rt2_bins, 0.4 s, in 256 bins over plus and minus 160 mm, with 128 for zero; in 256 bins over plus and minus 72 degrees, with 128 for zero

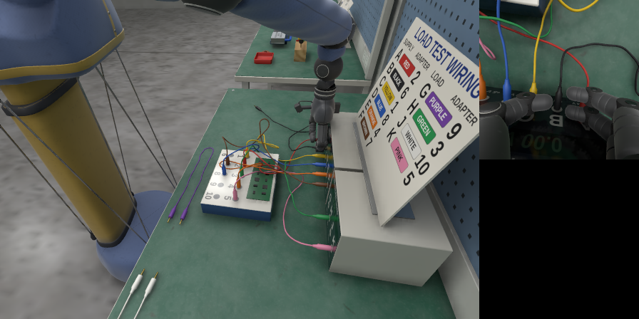R 859 -187 863, 2 -3 -100, 10 100 -3, 18, tips 0 -21 159, 15 20 160, -15 20 160. Base. Camera 639 -906 1416, -5 76 -65, 100 2 -5

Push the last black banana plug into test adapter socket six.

0 108 137 199 127 127 129 222 128 128 128 128 128 128 128 128 128 128 128 128
